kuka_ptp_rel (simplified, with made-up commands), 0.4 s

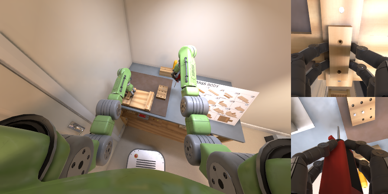R joints -2 26 54 30 36 -120 -22, 687 -199 229, 23 -8 -97, 45 89 3, 10, tips 20 -10 143, 18 16 145, -18 25 146, -18 -21 145. L joints 1 14 59 14 33 -104 112, 600 205 62, 0 0 -100, -18 -98 0, 30, tips 18 23 146, 18 -23 146, -18 -23 146, -18 23 146. Torso joints 809. Base. Camera 106 7 793, 55 5 -84, 10 -100 0

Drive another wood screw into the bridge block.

R: PTP_REL {A1 -0.01, A2 0.14, A3 -0.14, A4 -0.07, A5 -0.04, A6 0.07, A7 -0.03}
R: GRIP(0.0)
L: PTP_REL {A1 -0.01, A2 0.56, A3 -0.67, A4 -0.13, A5 -0.14, A6 0.31, A7 -0.14}
L: GRIP(38.5)
L: SET_thumb({thumb_x 0.0, thumb_y 8.7, thumb_z 1.0})
L: SET_index({index_x 0.0, index_y -10.8, index_z 1.4})
L: SET_middle({middle_x 0.0, middle_y -10.4, middle_z 1.1})
L: SET_ring({ring_x 0.0, ring_y 10.2, ring_z 0.9})
